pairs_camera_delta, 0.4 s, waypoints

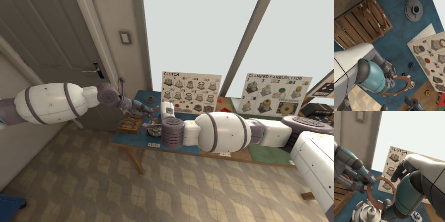R -33 25 626, -26 28 92, 21 -92 34, 33, tips 22 21 139, 23 95 140, 9 55 92. L -96 6 659, 93 27 26, 35 -35 -87, 0, tips 22 -50 153, 29 -66 155, 6 -67 154. Base. Head 6 46. Camera 646, 0 -70 -72

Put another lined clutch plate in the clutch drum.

R: position x=+3 y=-10 z=+2 rotation rx=-1.0 ry=-0.3 rz=-0.3 grip=+23 thumb thumb_x=+1 thumb_y=-17 thumb_z=+14 index index_x=-2 index_y=+17 index_z=+14 middle middle_x=+0 middle_y=+0 middle_z=+0 | L: position x=+0 y=+12 z=+13 rotation rx=-1.2 ry=-0.4 rz=-1.0 thumb thumb_x=+10 thumb_y=-32 thumb_z=-15 index index_x=+0 index_y=+21 index_z=-9 middle middle_x=+1 middle_y=+11 middle_z=-6 | base forward=+0 left=+0 turn_left=+0.0 | head pan=-0.1 tilt=+0.0
